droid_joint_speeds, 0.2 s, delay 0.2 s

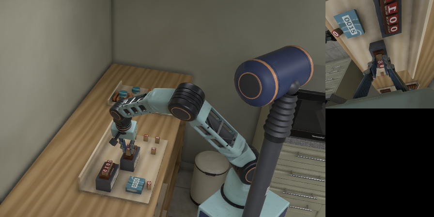R joints -58 40 -48 101 12 46 -112, 536 117 125, 18 -30 -94, 84 54 -1, 21. Torso joints 430. Camera -361 907 1091, 57 -63 -53, -71 -70 7

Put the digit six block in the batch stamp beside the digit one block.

[0.02, 0.03, 0.03, 0.02, 0.01, -0.05, 0.00, 0.92, 0.000]
